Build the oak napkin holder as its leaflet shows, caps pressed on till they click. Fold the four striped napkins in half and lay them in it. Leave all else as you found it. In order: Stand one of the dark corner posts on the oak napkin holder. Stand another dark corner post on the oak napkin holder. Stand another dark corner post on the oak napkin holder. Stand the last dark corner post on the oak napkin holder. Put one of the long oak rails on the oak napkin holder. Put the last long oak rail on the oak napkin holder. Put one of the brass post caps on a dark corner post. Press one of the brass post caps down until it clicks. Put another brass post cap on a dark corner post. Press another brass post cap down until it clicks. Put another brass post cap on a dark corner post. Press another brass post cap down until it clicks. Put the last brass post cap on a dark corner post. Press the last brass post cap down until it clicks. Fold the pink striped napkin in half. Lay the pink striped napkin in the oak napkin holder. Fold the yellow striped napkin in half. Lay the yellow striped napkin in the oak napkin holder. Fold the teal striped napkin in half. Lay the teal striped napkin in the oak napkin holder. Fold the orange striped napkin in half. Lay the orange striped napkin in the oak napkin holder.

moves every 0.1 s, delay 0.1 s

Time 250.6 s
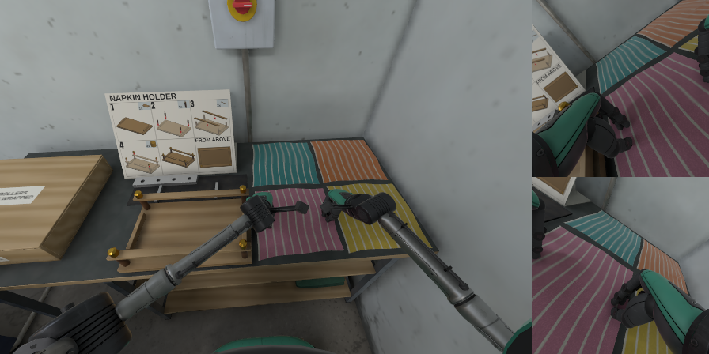C547 R549645344487599502494497600005t515531625i524546624m506557626r490540566l479539560e594596242 L502645342509599504507503400015t515480625i524452625m507449626r490460566l478461559e434598261 E496544

Rt503526489i496490496m499486493 Lt503468490i495513494m498514492l501499497
Rt503527488i496489495m499488494r500500497l501500497 Lt502478493r500500497
Rt503522491r500500497l501500497 Lt502481493m499508496r500500497l501500498
Ri497488494r500500497 Lt499503503i500496501m501495504r500500503l500501503
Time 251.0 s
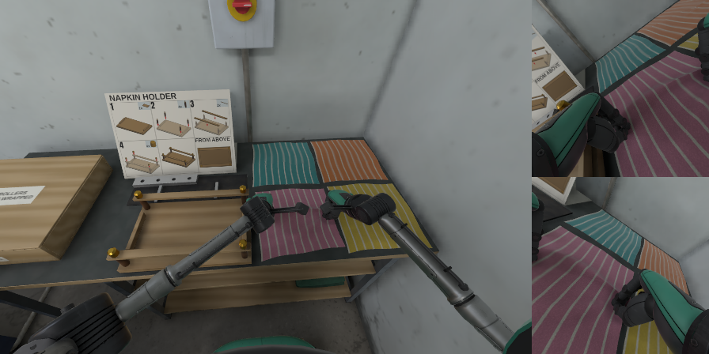C547 R549646344487599502494497600000t515541622i523545624m506550623r490540563l479539557e594596242 L502646342509600503507503400000t516463622i524457623m506459621r490460563l479460556e434598260 E496544

Rt503521491i495490495m499490495r500500497l500500498 Lt499500502i500494502m501491504
Rm498489495r500500497l500500498 Lt499499502i500492503m500491504
Ri496488494l500500498 Lt500495501i500498501m500498502
Ri497486493r500501497l500501498
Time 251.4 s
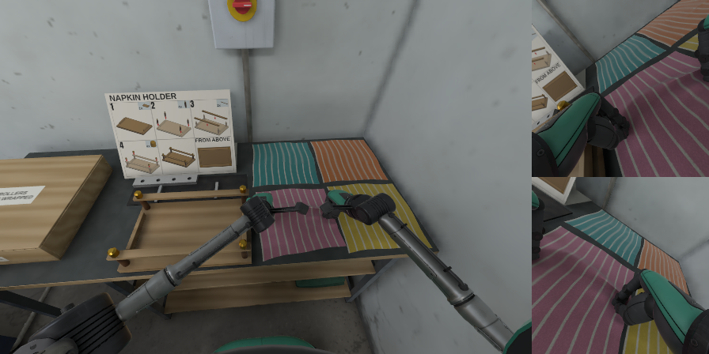C547 R549646344487599502494497600000t514542622i521547625m508548622r490540560l479540554e594596242 L502646342509600503507503400000t515463624i523452625m506452624r490460566l479461559e434598260 E496544

Rt504521491l500501498 Lt500494500
Ri495488494r500501498l500501498 Lt500493499
Rr500501498 Lt500492499
Lt500495499i500497500m500495500
